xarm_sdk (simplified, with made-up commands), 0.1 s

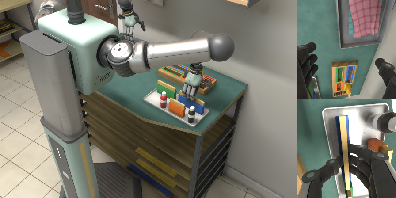R 426 -336 83, -8 0 -100, -100 0 8, 3, tips 0 -12 144, 23 9 146, 0 8 146, -23 8 146. L 575 166 197, 24 -14 -96, 97 2 24, 110, tips 0 65 145, 23 -62 147, 0 -63 146, -23 -63 147. Base. Camera -571 -910 1016, 58 50 -64, 65 -76 -1
right.set_servo_cartesian([426.3, -335.6, 83.4, 175.2, -0.1, -90.1])
right.set_gripper_position(19)
right.move_thumb(0.0, -12.2, 144.2)
right.move_index(23.0, 8.7, 146.1)
right.move_middle(0.0, 8.3, 146.4)
right.move_ring(-23.0, 8.0, 146.3)
left.set_servo_cartesian([575.0, 166.3, 196.9, 165.9, 8.0, 89.2])
left.set_gripper_position(740)
left.move_thumb(0.0, 64.8, 144.9)
left.move_index(23.0, -62.4, 146.8)
left.move_middle(0.0, -62.6, 146.3)
left.move_ring(-23.0, -63.2, 146.6)
base.move(0.0, 0.0, 0.0)

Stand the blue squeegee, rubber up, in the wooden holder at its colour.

right.set_servo_cartesian([426.2, -335.5, 88.8, 175.2, -0.1, -90.1])
right.set_gripper_position(0)
right.move_thumb(0.0, 15.2, 127.8)
right.move_index(23.0, -6.1, 139.3)
right.move_middle(0.0, -7.3, 139.4)
right.move_ring(-23.0, -7.4, 139.3)
left.set_servo_cartesian([574.8, 166.4, 197.0, 165.9, 8.1, 89.2])
left.set_gripper_position(743)
left.move_thumb(0.0, 64.7, 144.9)
left.move_index(23.0, -62.8, 146.7)
left.move_middle(0.0, -62.7, 146.3)
left.move_ring(-23.0, -62.3, 146.2)
base.move(0.0, 0.1, 0.0)
